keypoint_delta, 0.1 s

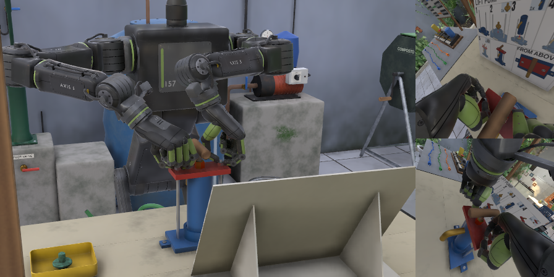R -58 434 1119, 18 98 6, 92 -15 -37, 2, tips 18 34 105, 18 59 108, 7 44 67, -10 40 60, -21 40 54. L 34 431 1153, -19 98 -6, -98 -18 11, 1, tips 17 -35 106, 19 -59 108, 7 -43 68, -10 -40 60, -21 -40 55. Base. Camera 612, 0 30 95, 100 -1 0

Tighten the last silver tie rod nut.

R500503500504499498496501501t500507497i501491495m500500497r500501498l500501498 L499501500506501502496498496t501493497i501509496m500500498r500499497l500500498 B500500500
